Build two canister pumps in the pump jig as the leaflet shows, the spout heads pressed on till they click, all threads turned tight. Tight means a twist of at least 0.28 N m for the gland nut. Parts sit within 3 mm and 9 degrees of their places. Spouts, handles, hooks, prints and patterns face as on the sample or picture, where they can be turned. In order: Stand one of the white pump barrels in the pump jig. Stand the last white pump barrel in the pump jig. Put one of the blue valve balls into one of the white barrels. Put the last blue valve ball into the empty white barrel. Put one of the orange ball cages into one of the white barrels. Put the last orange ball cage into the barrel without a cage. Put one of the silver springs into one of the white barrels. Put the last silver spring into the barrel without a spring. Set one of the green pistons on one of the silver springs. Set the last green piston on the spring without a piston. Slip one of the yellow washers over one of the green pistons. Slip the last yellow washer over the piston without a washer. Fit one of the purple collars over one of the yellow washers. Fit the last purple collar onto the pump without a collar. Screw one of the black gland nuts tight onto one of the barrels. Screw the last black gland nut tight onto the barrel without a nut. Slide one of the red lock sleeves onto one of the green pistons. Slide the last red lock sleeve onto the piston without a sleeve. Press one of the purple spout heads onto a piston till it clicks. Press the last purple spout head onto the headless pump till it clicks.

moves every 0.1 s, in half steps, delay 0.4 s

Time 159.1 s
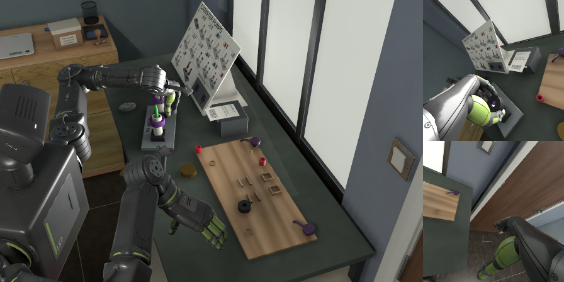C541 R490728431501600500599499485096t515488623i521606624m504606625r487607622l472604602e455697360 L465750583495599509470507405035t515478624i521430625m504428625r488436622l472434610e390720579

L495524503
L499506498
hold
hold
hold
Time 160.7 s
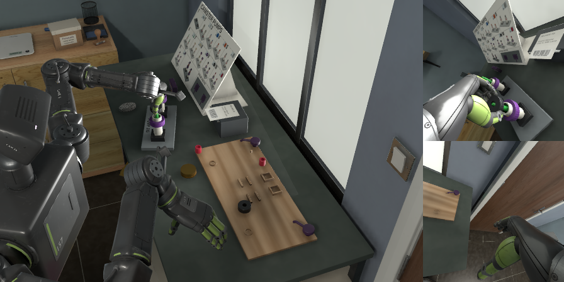C541 R490728431501600500599499485096t515488623i521606624m504606625r487607622l472604602e455697360 L453759595485597519479516403035t515478624i521430625m504428625r488436622l472434610e379714576

L497502502
L499504498499500498500
L501502497490500492500
L501500497480500486500
L498500497485500491500
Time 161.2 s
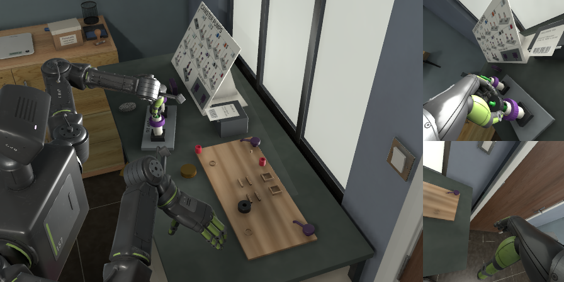C541 R490728431501600500599499485096t515488623i521606624m504606625r487607622l472604602e455697360 L453761596484597519479515403035t515479624i521430625m504428625r488436622l472434610e379713576

L496498498495500496500
hold
hold
L498510501491500496500t502483496i500509498m500506498
L497520502483500492500t502482496m500507498
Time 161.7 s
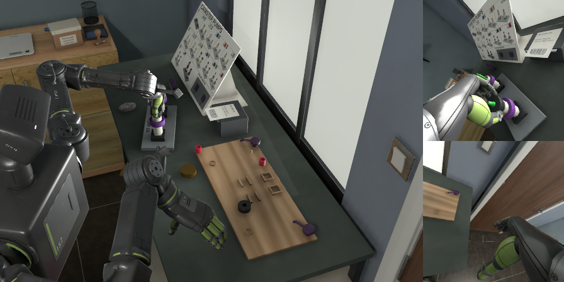C541 R490728431501600500599499485096t515488623i521606624m504606625r487607622l472604602e455697360 L453762595491599509480507402035t515479624i521430625m504428625r488436622l472434610e376715574

L496520500489500493500
L497514499496506498500i499510498
L498508497498532501500
L497506495499562503500e446506477
L497502495500574500500
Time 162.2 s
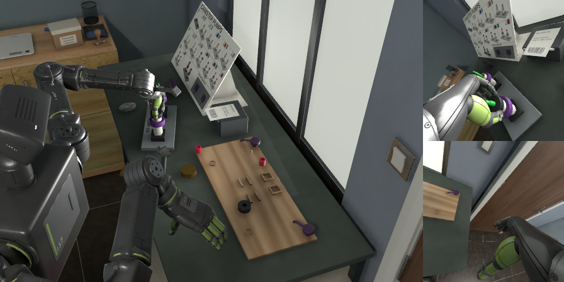C541 R490728431501600500599499485096t515488623i521606624m504606625r487607622l472604602e455697360 L453765595494600503480502402034t516478624i521430625m504428625r488436622l472434610e373716574

L495502496500578500500
L495502496500578500500e458502474
L495502496500578500500e469508479
L495502496498576501500t499483496
L496502498498578501500e493520497
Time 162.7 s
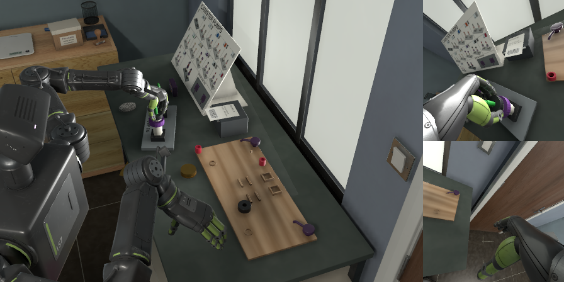C541 R490728431501600500599499485096t515488623i521606624m504606625r487607622l472604602e455697360 L453767595496600503444500417034t517478624i520430626m503429625r488436622l472434610e364716569

L496502498498578501500
L496502498498578501500e523542514
L495502496500578500500t498483496m501506499
L496504498500580500500
L494502499499578503500
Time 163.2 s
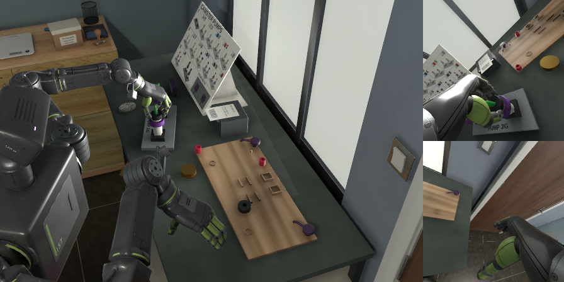C541 R490728431501600500599499485096t515488623i521606624m504606625r487607622l472604602e455697360 L452767594500600505402500482034t517478624i520430626m503429625r488436622l472434610e357718565

L494502499499580503500
L497502499499580503500
L497502499501580502500
L497502499501578502500
L498502501499578503500e571494520
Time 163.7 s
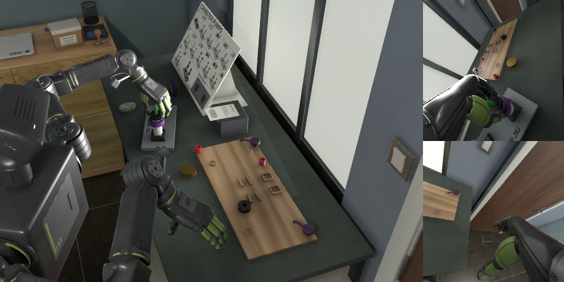C541 R490728431501600500599499485096t515488623i521606624m504606625r487607622l472604602e455697360 L451767594503600504414501551034t516478624i520430626m504428625r488436622l472434610e365726570

L498500501499578503500t498483496
L498500501501578502500e569466516
Re501500502 L498500501501580502500e566448511
L498500501501578502500e565454507
L500500500501568502500e556468503
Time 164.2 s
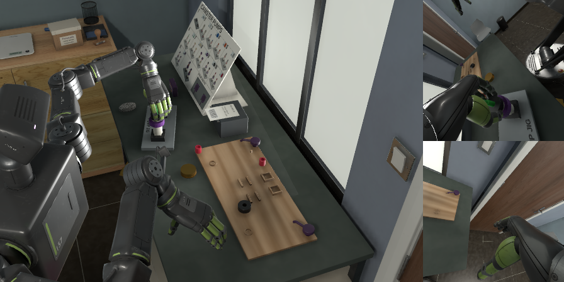C541 R490728431501600500599499485096t515488623i521606624m504606625r487607622l472604602e455697360 L451767595506600501470501595034t516478624i520430626m504428625r488436622l472434610e383725577

L500500500501558502500e542476500
L500500500501554502500e539476499
L500498500501554502500e536468497
L502498499501554502500e532466495
L502498499500548500500t499488498i500507499m501505499e526476496
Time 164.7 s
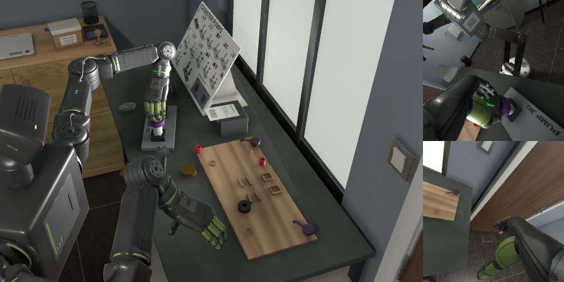C541 R490728431501600500599499485096t515488623i521606624m504606625r487607622l472604602e455697360 L451767596505600498537500593034t515478624i520430626m504428626r488436622l472434610e398716579

L499498498500528500500t500497500i500502500m500502500
L499498498500510500500t500501500i500499500m500499500r500499500l500499500
Lt500503500i500496500m500496500r500496500l500496500
Lt499505500i500493500m500494500r500493500l500493500
Lt499507499i500491499m500492499r500486500l500487500
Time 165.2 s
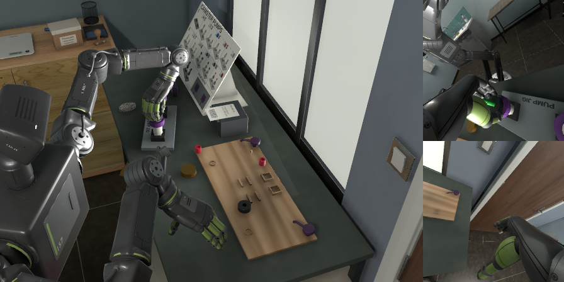C541 R490728431501600500599499485096t515488623i521606624m504606625r487607622l472604602e455697360 L451767596503600496575500567035t515478625i521430626m504428626r488436622l472434610e406708579

Lt500505500i500495500m500496500l500488499
Lt500502500i500498500m500499500
hold
L496496498
hold
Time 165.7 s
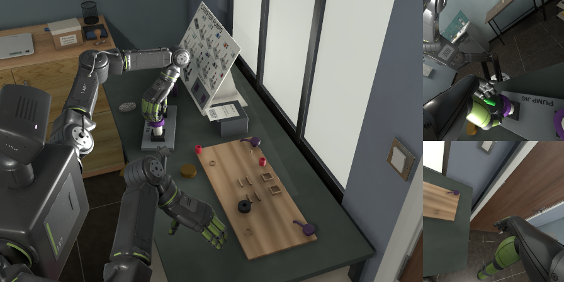C541 R490728431501600500599499485096t515488623i521606624m504606625r487607622l472604602e455697360 L451767596503600496576501565049t515485624i521421625m504420625r488425622l472423610e407708579

L496498498
L496498498
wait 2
L498498497500472500500
L498498497501428502500
L497496499500400504500
L497496499499392503500
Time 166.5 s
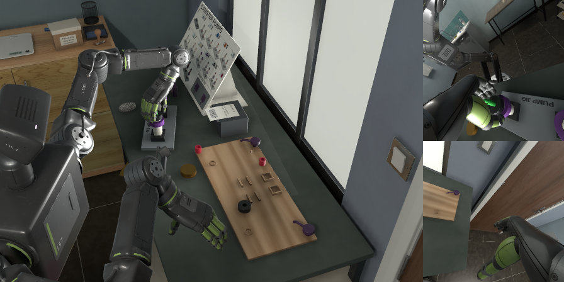C541 R490728431501600500599499485096t515488623i521606624m504606625r487607622l472604602e455697360 L451767596503600496576500565051t515486625i521421626m504420626r488420622l472418609e407708579

L498496497499392503500e450462491
L498494497499392503500e432470488
L498496497501390502500e406498488
L498498497501392502500e392522484
L498498497500392500500e394518476
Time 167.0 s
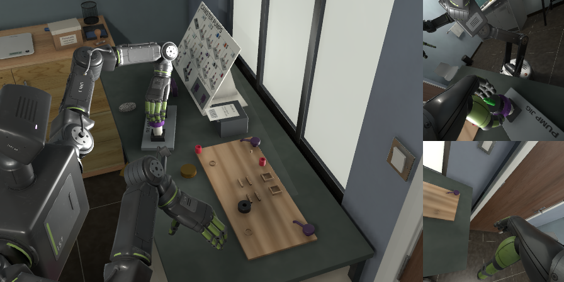C541 R490728431501600500599499485096t515488623i521606624m504606625r487607622l472604602e455697360 L451767596502600497529502596051t515486625i521421626m504420626r488420622l472418609e401704578

L500498496500392500500
L500498496501392502500
L501496494503392501500t500497500i500502500m500502500r500501500l500503500
L501494494503404501500t500493500i500505500m500506500r500505500l500507500
L502496496503424501500i500505500e526406463
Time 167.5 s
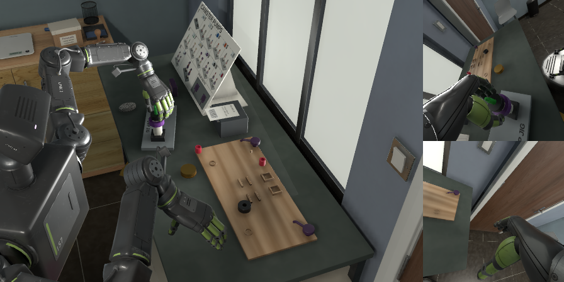C541 R490728431501600500599499485096t515488623i521606624m504606625r487607622l472604602e455697360 L451767596501600499433502574051t515486625i521421626m504421626r488420622l472418609e376703573

L502498496503448501500t500495500i500506500m500506500r500505500l500507500
L503498498502474499500t500496500i500506500m500506500r500506500l501506500
L500498500500488500500t500501500i500501500m500506500r500506500l501506500
Lt500495499i500503499m500501499r500506500
L496498498500518500500t501488498i500505499m500501499
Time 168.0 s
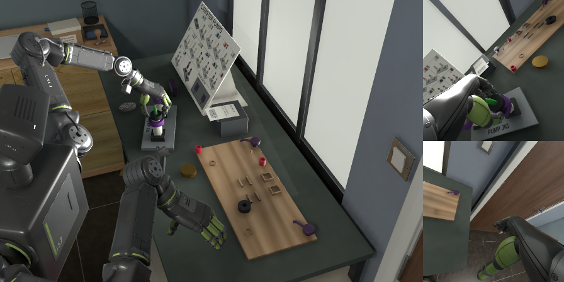C541 R490728431501600500599499485096t515488623i521606624m504606625r487607622l472604602e455697360 L451767595500600500402500481041t515481625i521425626m504425626r488424622l472424609e370681561

L498498497500546500500t501482496i500508498m500502498
L499500498500564500500t501487498i500506499
L497500499500576500500t500487498i500509499m501505499r500502500l500501500
L499500498498592501500t500487497i499510498m501506499e517592543
L501500497498604501500t500486497i499511498
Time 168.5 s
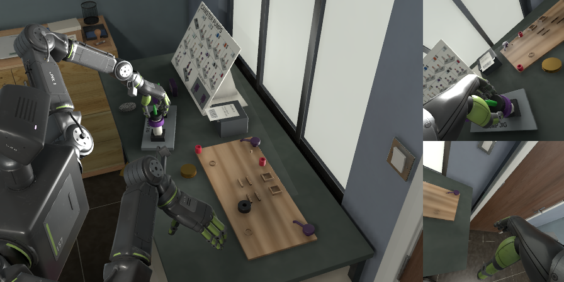C541 R490728431501600500599499485096t515488623i521606624m504606625r487607622l472604602e455697360 L451767595500600500404500473037t515480625i521428626m504428626r488432622l473431609e372678560

L501500497499606503500t500484496i499512497m500507498
L500500496501608502500t500483496
L498500497501610502500
L499500498499608503500i500511498e601514523
L499500498499608503500
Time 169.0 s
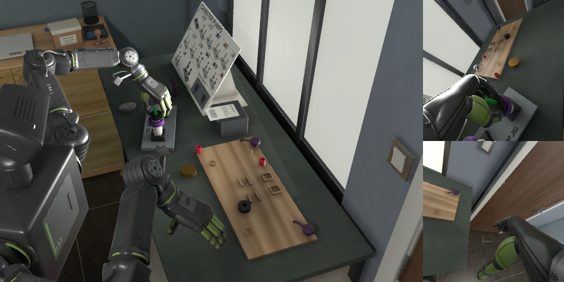C541 R490728431501600500599499485096t515488623i521606624m504606625r487607622l472604602e455697360 L451767596501600500413501549035t516478624i521427626m504428626r488435622l473432609e370704571

L498500497499596503500
L498500497499576503500
L498500497501562502500
L498500497501556502500e532498499
L496500498501556502500e531480497
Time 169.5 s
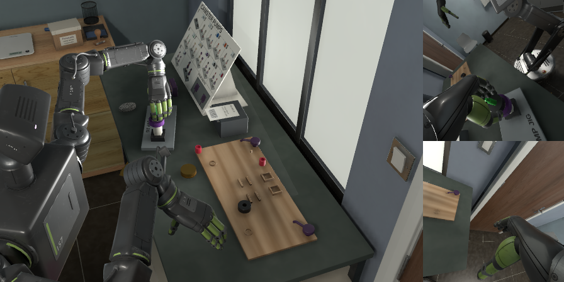C541 R490728431501600500599499485096t515488623i521606624m504606625r487607622l472604602e455697360 L452767596501600500486500599035t516478624i521428626m503428625r488435622l473432609e394711579

L496500498501556502500e528474497
L498500497501556502500e523476495
L498500497500554500500t499486497i499509498m501505499e518478496
L497500499500536500500t500495499i500503499m500502499
Lt500501500i500499500m500499500r500499500l500499500
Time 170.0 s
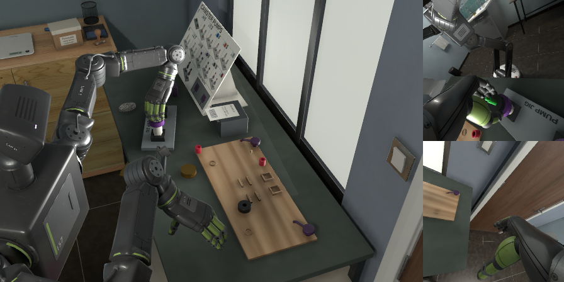C541 R490728431501600500599499485096t515488623i521606624m504606625r487607622l472604602e455697360 L452767596500600500555500584035t516478624i521428626m503428625r488435622l473432609e405711579

Lt500503500i500497500m500497500r500497500l500497500
L496498498500500500500t500504500i500495500m500495500r500494500l500494500
Lt499507500i500493500m500493500r500488500l500488500
Lt499505500i500496500m500495500r500488500
hold
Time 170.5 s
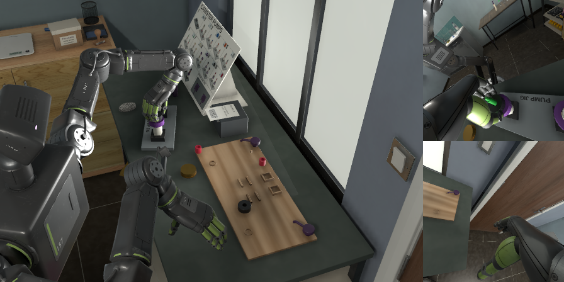C541 R490728431501600500599499485096t515488623i521606624m504606625r487607622l472604602e455697360 L452768595500600501582500558037t516479624i521427625m503428625r488435622l473432609e408707578

L499498498500488500500l500497500
L497498499500450500500
L497498499501416497500m501500500
L497496499501402497500t500499500
L496496498502402499500
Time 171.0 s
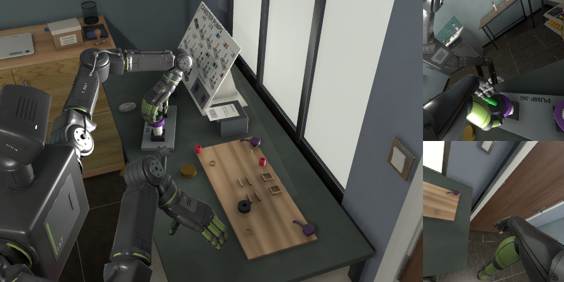C541 R490728431501600500599499485096t515488623i521606624m504606625r487607622l472604602e455697360 L452768595500600500582500558051t515486624i521420626m503421625r488421622l473420609e408707578

L496496498502402499500
L496496498501402497500
L497496499501404497500e425486489
L497496499499402498500e407514489
L498498497499402498500e399526485
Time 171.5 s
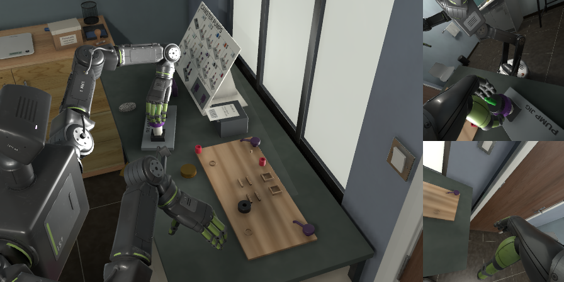C541 R490728431501600500599499485096t515488623i521606624m504606625r487607622l472604602e455697360 L452768596500600501523499597050t515486624i521420626m504420625r488420622l473418609e402703578

L498498497500402500500e407510475
L498496497500402500500e422486468
L498496497502402499500
L501496497502402499500
L501496497502406499500t500495500i500505500m500505500r500505500l500506500
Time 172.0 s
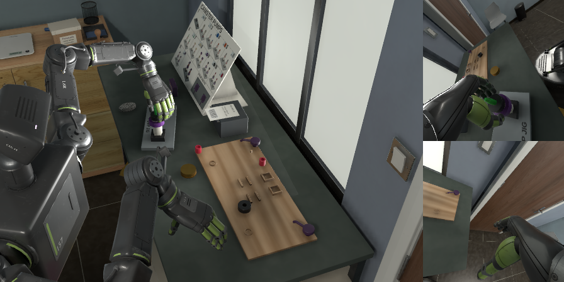C541 R490728431501600500599499485096t515488623i521606624m504606625r487607622l472604602e455697360 L452768596500600500435500576050t515485624i521420626m504420625r488420622l473418609e380701574

L502496499501420497500
L502496499501438497500t500495500i500505500m500505500r500505500l500506500
L502496499502462499500t500496500i500506500m500505500r500506500l500506500
L502498499502482499500t500496500i500506500m500505500r500506500l500506500
Lt500501500i500501500m500505500r500506500l500505500
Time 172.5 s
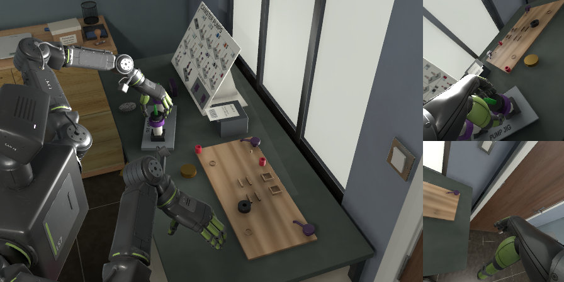C541 R490728431501600500599499485096t515488623i521606624m504606625r487607622l472604602e455697360 L451767595499600500400499494048t515485624i521421626m504422625r488421622l473419609e368687563

L499498498500508500500t500498500i500502500m500501500r500505500l500504500
L497498499498534501500t501491498i500505499m500501499e455562523
L497500499498560501500t501483497i500508498m500502499
L499500498500576500500t501481496i499510498m500504499e455614542
L499500498500588500500t500483496i499511497
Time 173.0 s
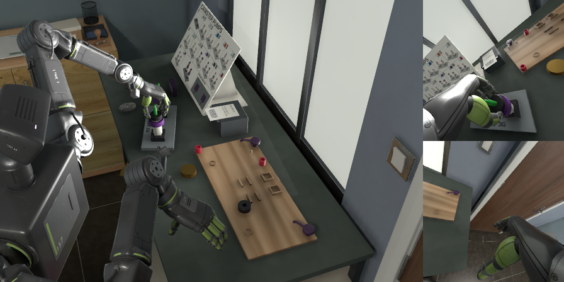C541 R490728431501600500599499485096t515488623i521606624m504606625r487607622l472604602e455697360 L452767595500600500407500462038t515481625i521428626m504429626r488430622l472429609e377672558

L499500498498594501500i499513497m500506498r500501500l500501500e523584542
L500500496498596501500
L500500496501598502500
L499500498501596502500
L499500498499596503500
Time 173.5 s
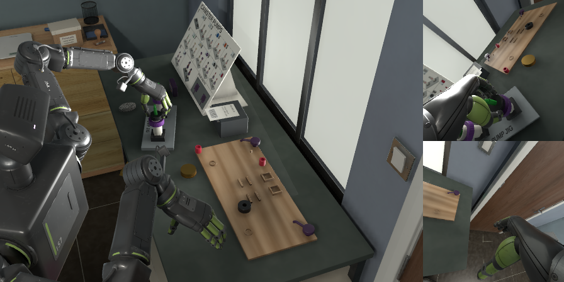C541 R490728431501600500599499485096t515488623i521606624m504606625r487607622l472604602e455697360 L451767596500600500400500509035t516478624i521427626m504428625r488434622l472432609e367696567

L498500497499598503500e592518523
L498500497501598502500
L498500497501596502500
L498500497499588503500t499484497
L498500497499572503500
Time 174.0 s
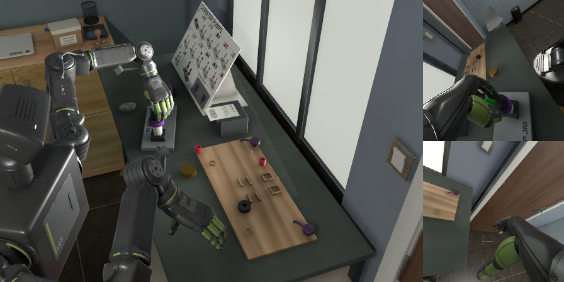C541 R490728431501600500599499485096t515488623i521606624m504606625r487607622l472604602e455697360 L452768596500600500454500589035t516478624i521427625m504429625r488435622l472433609e384709576

L497500499501562502500
L496500498501558502500e531484497
L498498497501558502500e530468496
L498498497501560502500e526474496
L499500498498560501500t499487497i500508498m500504499e517478494
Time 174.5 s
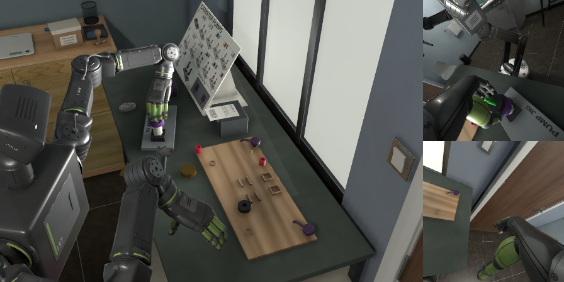C541 R490728431501600500599499485096t515488623i521606624m504606625r487607622l472604602e455697360 L452768595501600500530500595035t516478624i521428625m504429625r488435622l472433609e402713579

L497498499498538501500t500496500i500503500m500501500
L496498498500512500500t500501500i500499500m500499500r500499500l500499500
Lt500503500i500497500m500497500r500496500l500496500
Lt500505500i500495500m500495500r500494500l500494500
L499498498500500500500t500506500i500493500m500493500r500488500l500489500
